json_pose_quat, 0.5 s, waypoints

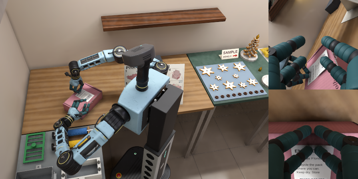R 564 27 94, 9 1 -100, 7 -100 0, 3, tips 19 -10 131, 19 9 131, -19 9 131, -19 -9 131. L 392 121 163, 8 -100 -1, -56 -4 -82, 23, tips 18 19 131, 19 -19 131, -19 -19 131, -19 19 131. Base. Camera -394 762 1351, 37 -57 -73, -82 -57 3
{"right": {"position": [0.564, 0.027, 0.094], "rotation": [0.001, -0.998, -0.034, -0.047], "gripper": 0.003, "thumb": [0.019, -0.010, 0.131], "index": [0.019, 0.009, 0.131], "middle": [-0.019, 0.009, 0.131], "ring": [-0.019, -0.009, 0.131]}, "left": {"position": [0.392, 0.121, 0.163], "rotation": [0.183, 0.236, -0.669, 0.681], "gripper": 0.023, "thumb": [0.018, 0.019, 0.131], "index": [0.019, -0.019, 0.131], "middle": [-0.019, -0.019, 0.131], "ring": [-0.019, 0.019, 0.131]}, "base": [0.000, 0.000, 0.000]}

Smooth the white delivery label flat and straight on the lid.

{"right": {"position": [0.565, 0.026, 0.088], "rotation": [0.000, -0.998, -0.034, -0.050], "thumb": [0.018, -0.010, 0.131], "index": [0.019, 0.010, 0.131], "middle": [-0.019, 0.012, 0.133], "ring": [-0.019, -0.014, 0.133]}, "left": {"position": [0.389, 0.145, 0.170], "rotation": [0.174, 0.219, -0.672, 0.686], "thumb": [0.019, 0.019, 0.131], "ring": [-0.019, 0.020, 0.132]}}
